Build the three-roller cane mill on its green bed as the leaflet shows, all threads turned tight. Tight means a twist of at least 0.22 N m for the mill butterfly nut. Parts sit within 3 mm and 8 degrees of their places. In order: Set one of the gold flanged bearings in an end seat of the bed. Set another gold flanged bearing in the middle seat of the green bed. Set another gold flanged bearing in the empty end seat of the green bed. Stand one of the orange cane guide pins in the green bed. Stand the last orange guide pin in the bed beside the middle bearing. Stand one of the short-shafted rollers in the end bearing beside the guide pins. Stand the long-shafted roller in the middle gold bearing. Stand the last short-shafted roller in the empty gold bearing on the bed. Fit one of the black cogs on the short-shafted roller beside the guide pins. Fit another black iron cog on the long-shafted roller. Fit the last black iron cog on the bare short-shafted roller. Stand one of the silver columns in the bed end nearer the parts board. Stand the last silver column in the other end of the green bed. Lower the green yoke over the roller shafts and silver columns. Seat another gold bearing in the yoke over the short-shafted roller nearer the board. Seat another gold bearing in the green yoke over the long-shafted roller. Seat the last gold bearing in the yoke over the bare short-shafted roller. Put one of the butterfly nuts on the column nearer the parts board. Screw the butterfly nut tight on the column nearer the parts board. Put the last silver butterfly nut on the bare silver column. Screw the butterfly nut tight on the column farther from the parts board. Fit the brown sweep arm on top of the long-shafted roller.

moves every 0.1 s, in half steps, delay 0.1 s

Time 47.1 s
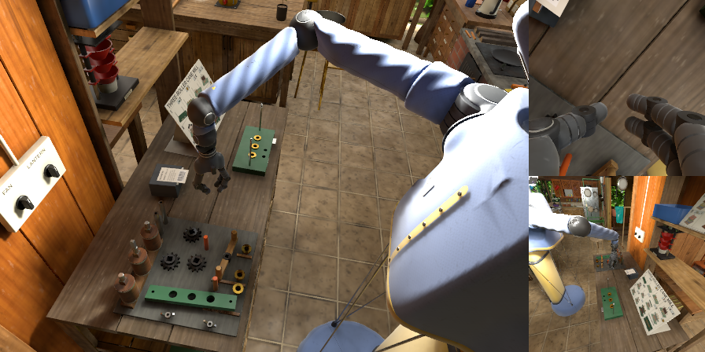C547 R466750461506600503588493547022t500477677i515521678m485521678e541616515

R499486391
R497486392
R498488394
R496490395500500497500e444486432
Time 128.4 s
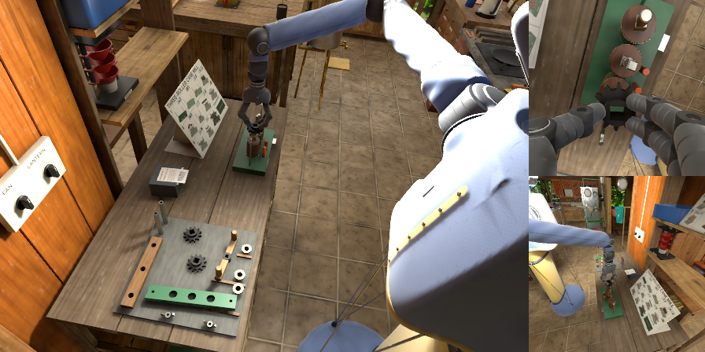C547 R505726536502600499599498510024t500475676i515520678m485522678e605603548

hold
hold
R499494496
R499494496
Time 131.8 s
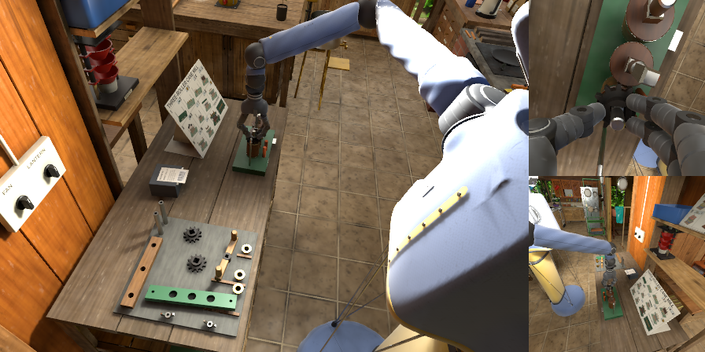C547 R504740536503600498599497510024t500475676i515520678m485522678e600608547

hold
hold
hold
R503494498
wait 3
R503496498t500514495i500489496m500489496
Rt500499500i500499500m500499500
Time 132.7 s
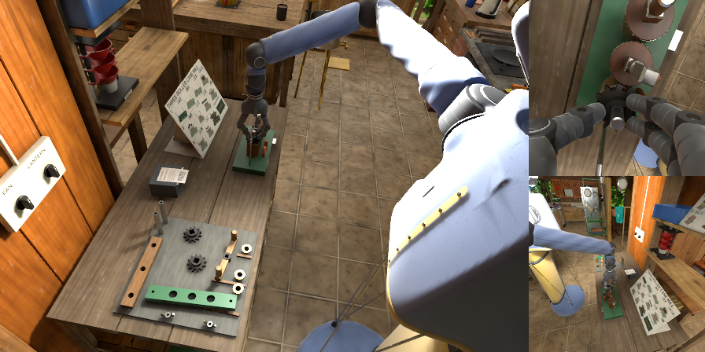C547 R504740536503600498599497510025t500474676i515521678m485522678e600608547

Rt500499500i500501500m500501500
R500496497t500498500i500503500m500503500
Rt500498500i500504500m500503500
hold
Rm500502500
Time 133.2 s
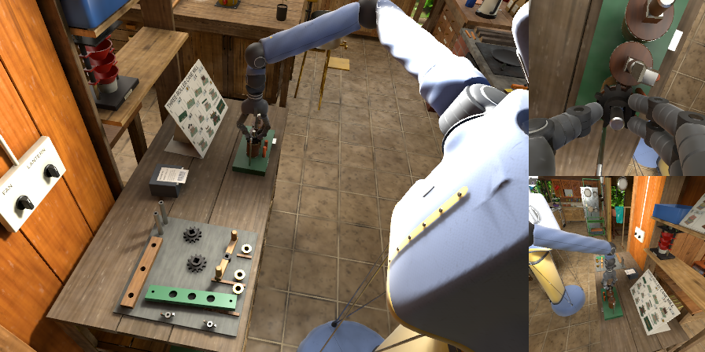C547 R504740536503600498599497510032t500471676i515524678m485525678e600608547

Rt500501500i500503500m500502500
R502488496
R502474496
R500454493
R495434486500496500500i500501500
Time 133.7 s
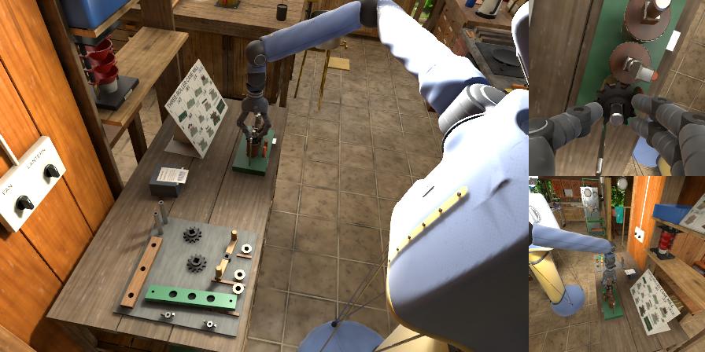C547 R504737536503600498599497510034t500471676i515527678m485527678e601607548

R487428468502494499500t500499500
R473434441502494499500e470472489
R462454419500494500500t500502499i500498499m500498499e451476483
R457480408500494500500t500505499i500495499m500496499e439486479
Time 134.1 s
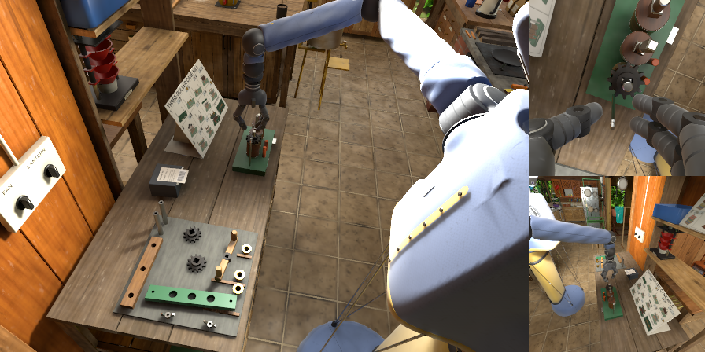C547 R500723527502600498599498514035t500471676i515528678m485527678e600602547

R455500405500494500500t500501500i500499500m500499500
R455512405500494500500t500503499i500497499m500497499
R456520406500494500500t500498501i500501500m500501500
R457524408500494500500e424510468
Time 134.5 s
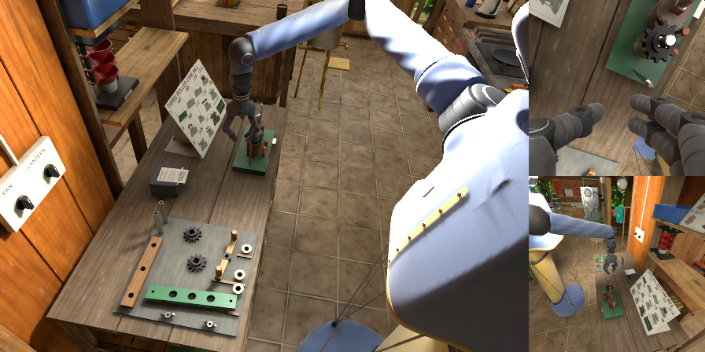C547 R488725505503600499598497519028t500474676i515525677m485524677e581601540

R459528407500494500500t500498501i500502501m500502501e424510466
R457526408498492501500
R457528408498492501500
R458526410501494502500
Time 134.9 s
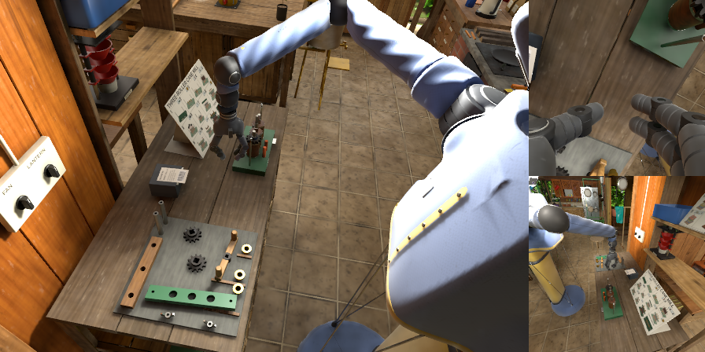C547 R478732485503600499597497524032t500472676i515526678m485526678e565603532

R457528408501494502500
R457528408500494503500e429518452
R459528407500494503500
R457526408501494502500
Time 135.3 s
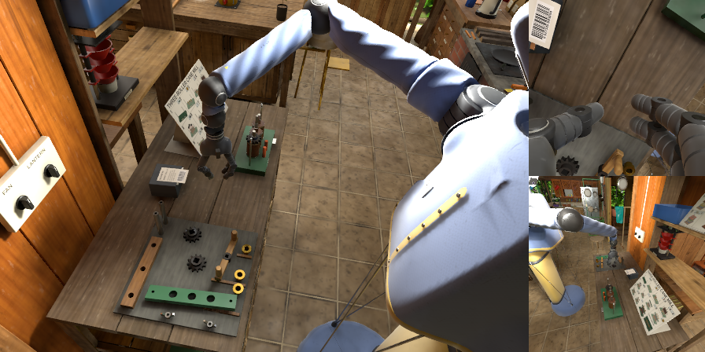C547 R470738468502600500596498528032t500472676i515527678m485527678e552606524

R458526410500494500500
R457528408500494500500
R456530411500494503500
R458534410500494503500e438530433
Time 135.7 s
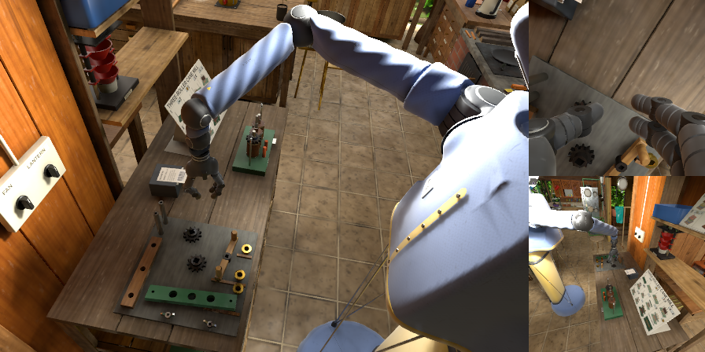C547 R460744449503600500595497532032t500472676i515527678m485527678e537611510

R462540415501494502500e439530431
R465546422501494502500
R474552442500494503500
R486550466500496503500
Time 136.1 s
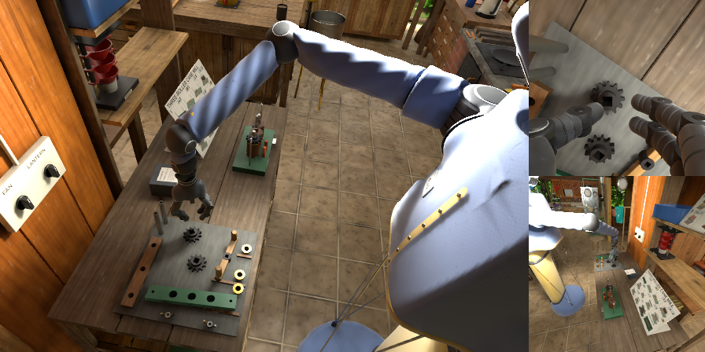C547 R451754431503600501593497537032t500472676i515527678m485527678e523618495

R496542483
R501532494
R503518498
R500504497
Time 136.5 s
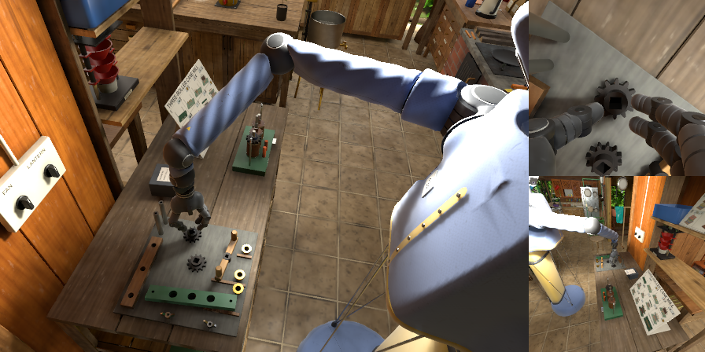C547 R450764429502600501593498538032t500472676i515527678m485527678e520625491

hold
hold
hold
R502516499500498500500
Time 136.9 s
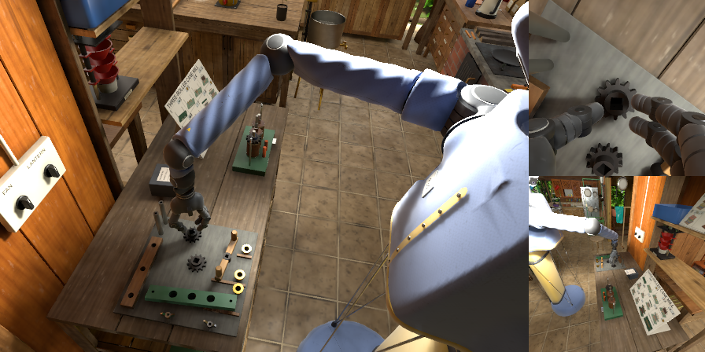C547 R450764428502600501593498538032t500472676i515527678m485527678e520625491

R502532499
R500532497
R500522497
R502512499
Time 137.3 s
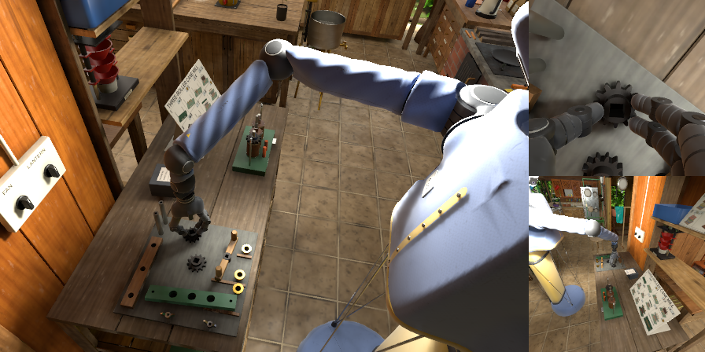C547 R449770428502600500592498539032t500472676i515527678m485527678e520629489

hold
hold
Ri500496500m500496500
Ri500495500m500495500
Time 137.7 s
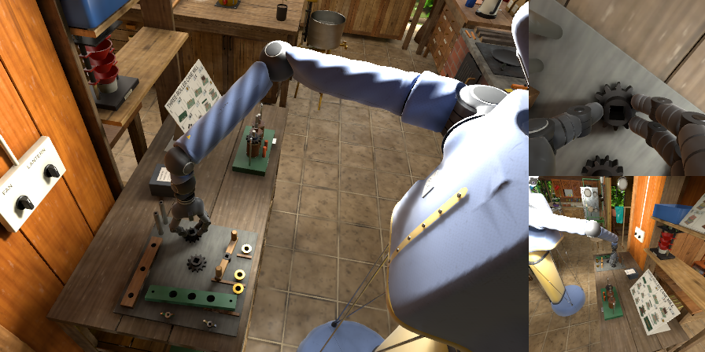C547 R450771428501600500592499539032t500472677i515526678m485526678e520630489

Ri500495500m500495500
Ri500495500m500499500
Rt500504499i500496499m500496499
Rt500515495i500489496m500488496
Rt500525490i500482492m500481492
Rt500528489i500480492m500479492
Rt500527489i500480492m500479492
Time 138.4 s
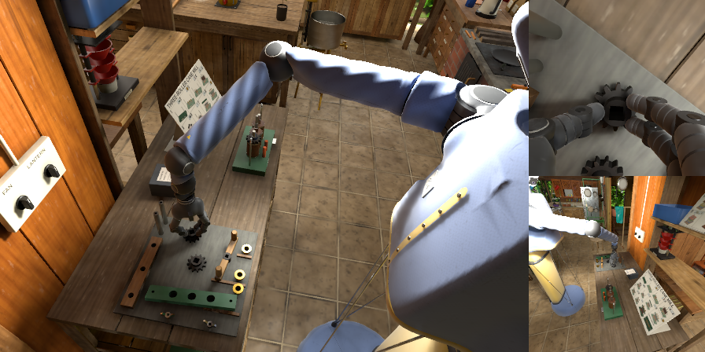C547 R449771429501600500592499539024t500474676i515520677m485521678e520630489

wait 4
R502498499
hold
hold
R502484499
R503466500
R505440507500504500500e504464512
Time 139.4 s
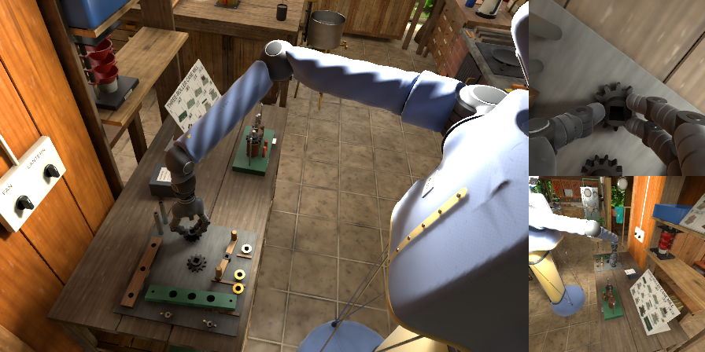C547 R450770429502600500592498539024t500474676i515520677m485521678e520630490

R513422518500508500500
R522418538500510500500
R530424560500510500500
R536434575500510500500
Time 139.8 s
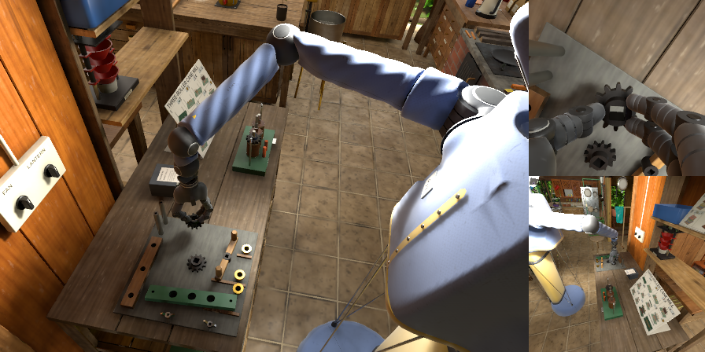C547 R453755436501600500594499533024t500474676i515520677m485521678e524620497

R541446582499512498500
R541454586499512498500e561472562
R542460588502512499500e562474559
R542462588502510499500e561480555
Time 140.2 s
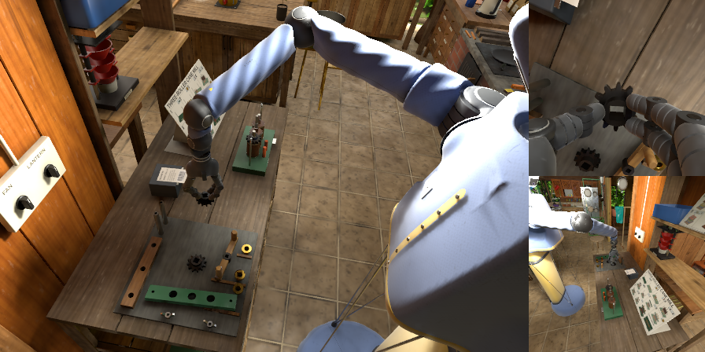C547 R461744454500600500597500525024t500474676i515520677m485521678e538612512

R542462588499510498500e566484556
R544468586499512498500e570484554
R542464588500512500500
R542462588500510500500
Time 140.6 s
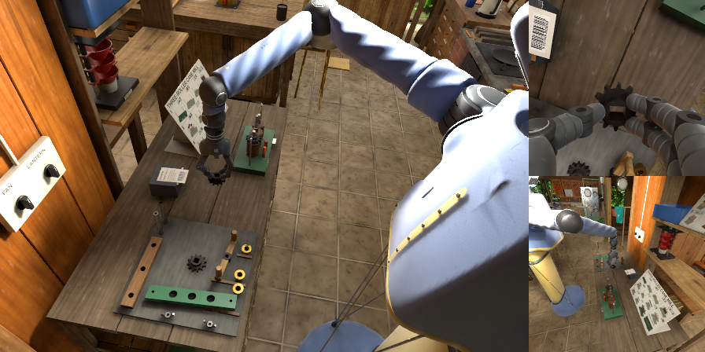C547 R471737474500600499599500516024t500474676i515520677m485521678e553608525

R544464589502510499500
R542466588502512499500
R542464588500512500500e570486536
R544464589500512500500e570486534
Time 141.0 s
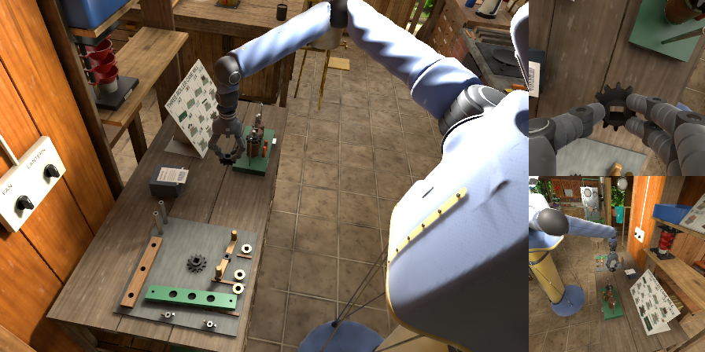C547 R480730494500600499600500508024t500474676i515520677m485521678e570605535

R544464589502512499500e568490530
R544464589502512499500e566494527
R542464588500510500500e563496524
R542464588500510500500e565498523
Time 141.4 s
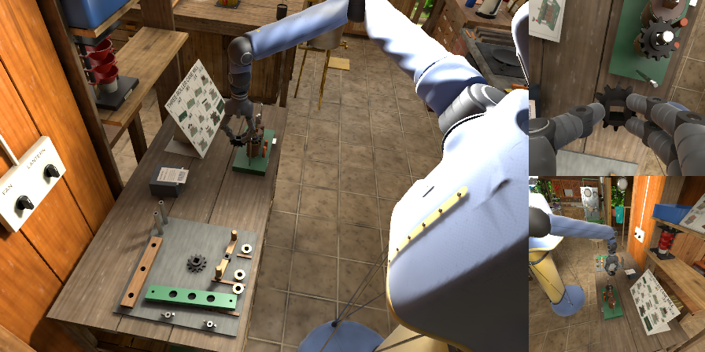C547 R491722517500600499600500498024t500474676i515520677m485521678e590601544

R544464586500512500500e563496519
R544464589502512499500e555494515
R544464589502510499500e551498513
R541468586500510500500e547500511
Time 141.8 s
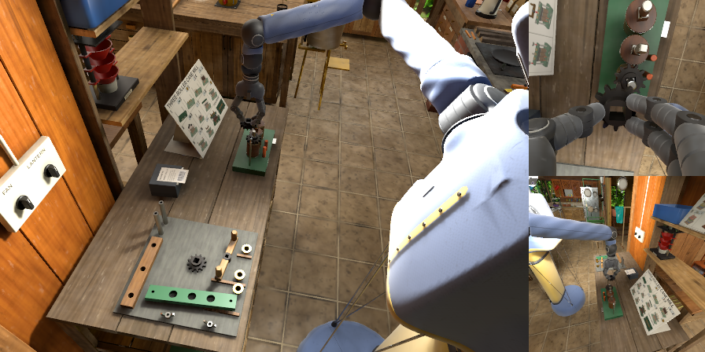C547 R499717534500600498600500491024t500474676i515520677m485521678e601600547

R539472580500510500500
R531486561502508499500
R522502541502506499500
R511514519502504499500
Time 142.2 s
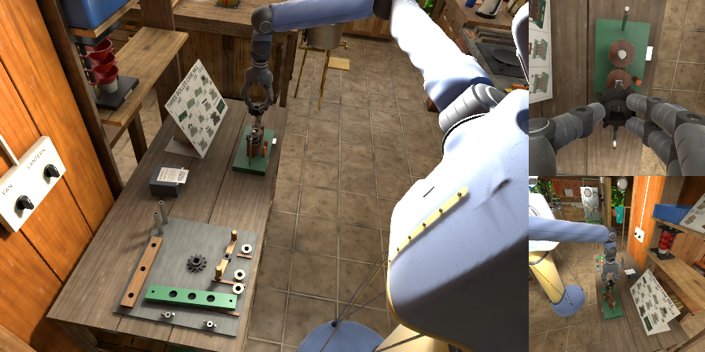C547 R506713550500600498599500484024t500474676i515520677m485521678e611600549

R504516502
R500508497
hold
R502494496
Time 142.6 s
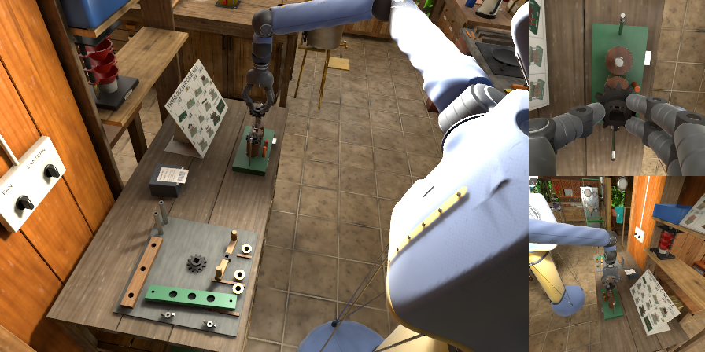C547 R507717552500600498599499483024t500474676i515520677m485521678e612602549

hold
hold
hold
hold
R499494496
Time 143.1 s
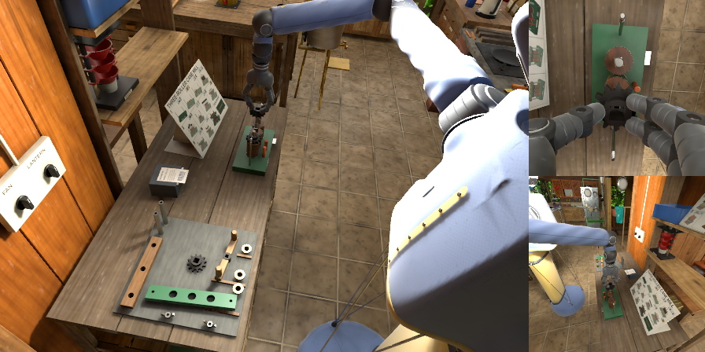C547 R507717552500600498599500483024t500474676i515520677m485521678e612602549

hold
hold
hold
R503512493499498498500
R504528492499496498500
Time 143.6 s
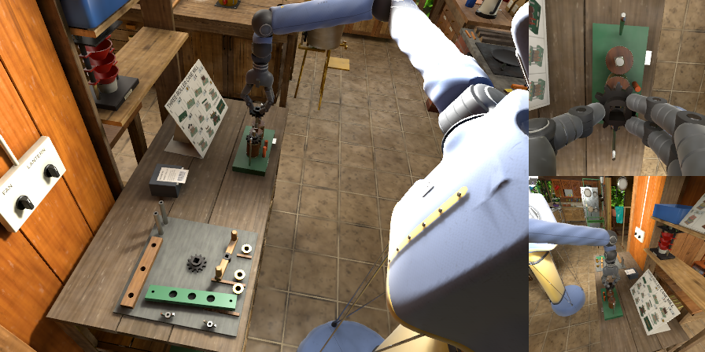C547 R507716552500600498599500483024t500474676i515520677m485521678e612602549

R504540492
R504542495
R503542498502500499500e484514499
R502536499e484512499
